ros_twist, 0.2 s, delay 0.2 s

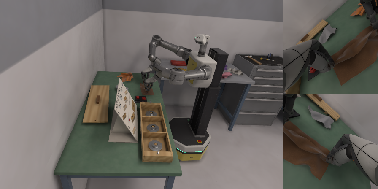R 556 -93 48, 0 0 -100, 100 8 0, 0, tips 17 42 135, 18 56 136, 7 49 68, -11 47 60. L 549 103 48, 0 0 -100, -100 9 0, 0, tips 18 -44 133, 18 -58 134, 7 -48 68, -11 -47 60. Base. Camera 814 1566 866, -12 -85 -51, -99 10 7

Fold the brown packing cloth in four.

right_twist: {linear: {x: 0.033, y: -0.014, z: 0.094}, angular: {x: 0.00, y: 0.00, z: 0.00}}
right_gripper: {position: 0.000}
right_thumb: {thumb_x: 0.000, thumb_y: 0.000, thumb_z: 0.000}
right_index: {index_x: 0.000, index_y: 0.000, index_z: 0.000}
right_middle: {middle_x: 0.000, middle_y: 0.000, middle_z: 0.000}
right_ring: {ring_x: 0.000, ring_y: 0.000, ring_z: 0.000}
left_twist: {linear: {x: 0.037, y: -0.012, z: 0.094}, angular: {x: 0.00, y: 0.00, z: -0.04}}
left_gripper: {position: 0.000}
left_thumb: {thumb_x: 0.000, thumb_y: -0.005, thumb_z: 0.000}
left_index: {index_x: 0.000, index_y: 0.000, index_z: 0.000}
left_middle: {middle_x: 0.000, middle_y: 0.000, middle_z: 0.000}
left_ring: {ring_x: 0.000, ring_y: 0.000, ring_z: 0.000}
cmd_vel: {linear: {x: 0.000, y: 0.000}, angular: {z: 0.00}}
